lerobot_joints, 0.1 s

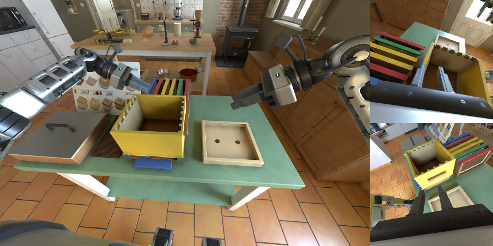R joints 52 41 -31 112 -85 83 -24, 435 -90 300, 13 75 -64, 99 -17 0, 32. L joints 65 52 -54 68 -58 76 -69, 558 249 245, 20 -81 -55, -97 -24 0, 30. Torso joints 440. Base. Head 9 46. Camera 120 12 514, 69 11 -72, 15 -99 0
{"right_j1.pos": 52.0, "right_j2.pos": 41.2, "right_j3.pos": -30.8, "right_j4.pos": 111.8, "right_j5.pos": -85.4, "right_j6.pos": 82.5, "right_j7.pos": -24.1, "right_grip.pos": 29, "left_j1.pos": 65.0, "left_j2.pos": 52.1, "left_j3.pos": -53.5, "left_j4.pos": 68.1, "left_j5.pos": -58.0, "left_j6.pos": 76.0, "left_j7.pos": -69.0, "left_grip.pos": 27, "t1.pos": 439.8, "forward.pos": 0.0, "left.pos": 0.0, "turn_left.pos": 0.0, "pan.pos": 8.9, "tilt.pos": 46.0}

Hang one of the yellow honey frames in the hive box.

{"right_j1.pos": 52.0, "right_j2.pos": 41.3, "right_j3.pos": -30.8, "right_j4.pos": 111.8, "right_j5.pos": -85.4, "right_j6.pos": 82.5, "right_j7.pos": -24.1, "right_grip.pos": 29, "left_j1.pos": 64.7, "left_j2.pos": 52.0, "left_j3.pos": -53.7, "left_j4.pos": 69.1, "left_j5.pos": -59.1, "left_j6.pos": 72.7, "left_j7.pos": -66.5, "left_grip.pos": 27, "t1.pos": 439.8, "forward.pos": 0.0, "left.pos": 0.1, "turn_left.pos": 0.0, "pan.pos": 8.8, "tilt.pos": 45.9}
